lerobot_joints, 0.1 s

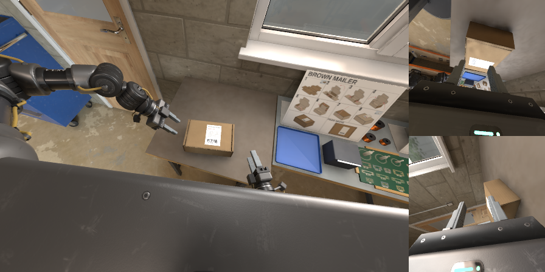R joints -14 36 -69 126 58 -7 -88, 342 -165 143, 95 26 -15, -15 -4 -99, 50. L joints 81 52 -103 121 -43 0 63, 424 176 189, 1 -57 -82, 100 0 1, 50. Torso joints 819. Base. Camera 112 9 725, 46 6 -88, 13 -99 0
{"right_j1.pos": -13.8, "right_j2.pos": 36.3, "right_j3.pos": -68.9, "right_j4.pos": 126.0, "right_j5.pos": 57.8, "right_j6.pos": -6.8, "right_j7.pos": -88.3, "right_grip.pos": 45, "left_j1.pos": 81.1, "left_j2.pos": 52.1, "left_j3.pos": -102.8, "left_j4.pos": 120.6, "left_j5.pos": -43.5, "left_j6.pos": 0.0, "left_j7.pos": 63.1, "left_grip.pos": 46, "t1.pos": 818.9, "forward.pos": 0.0, "left.pos": 0.0, "turn_left.pos": 0.0}

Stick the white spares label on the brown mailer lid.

{"right_j1.pos": -13.9, "right_j2.pos": 36.3, "right_j3.pos": -68.9, "right_j4.pos": 126.0, "right_j5.pos": 57.8, "right_j6.pos": -6.7, "right_j7.pos": -88.4, "right_grip.pos": 45, "left_j1.pos": 81.2, "left_j2.pos": 51.9, "left_j3.pos": -102.8, "left_j4.pos": 120.5, "left_j5.pos": -43.6, "left_j6.pos": 0.1, "left_j7.pos": 63.2, "left_grip.pos": 46, "t1.pos": 818.8, "forward.pos": -0.1, "left.pos": 0.0, "turn_left.pos": 0.0}
